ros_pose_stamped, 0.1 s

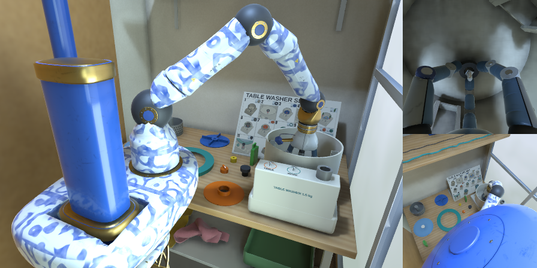R 378 -385 94, 6 3 -100, 100 1 6, 30, tips 0 -25 146, 19 11 146, -19 10 147. Base. Camera -499 -418 569, 83 40 -39, 43 -90 0
pose: {position: {x: 0.3781, y: -0.3848, z: 0.0938}, orientation: {x: 0.704, y: 0.710, z: 0.031, w: 0.013}}
gripper: {position: 0.0296}
thumb: {thumb_x: 0.0000, thumb_y: -0.0246, thumb_z: 0.1461}
index: {index_x: 0.0192, index_y: 0.0113, index_z: 0.1465}
middle: {middle_x: -0.0190, middle_y: 0.0102, middle_z: 0.1468}
base: {forward: 0.0000, left: 0.0000, turn_left: 0.000}

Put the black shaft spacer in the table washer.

pose: {position: {x: 0.3791, y: -0.3845, z: 0.0856}, orientation: {x: 0.704, y: 0.710, z: 0.031, w: 0.014}}
gripper: {position: 0.0151}
thumb: {thumb_x: 0.0000, thumb_y: -0.0226, thumb_z: 0.1451}
index: {index_x: 0.0162, index_y: 0.0093, index_z: 0.1455}
middle: {middle_x: -0.0160, middle_y: 0.0082, middle_z: 0.1458}
base: {forward: 0.0000, left: 0.0001, turn_left: 0.000}
